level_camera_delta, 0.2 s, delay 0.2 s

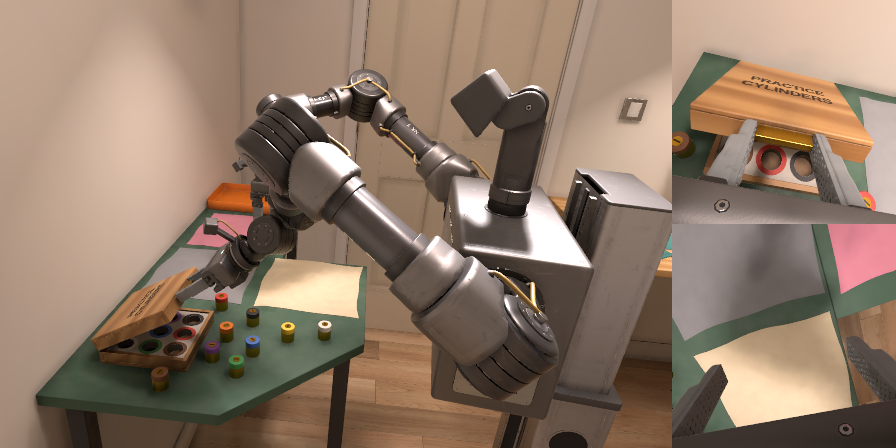R -147 491 1127, 0 100 0, 20 0 98, 110. L -254 503 800, -78 62 6, 8 0 100, 50. Base. Camera 642, 3 40 92, 100 -7 0

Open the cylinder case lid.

R500500500 L490489501500500499497 B500500500
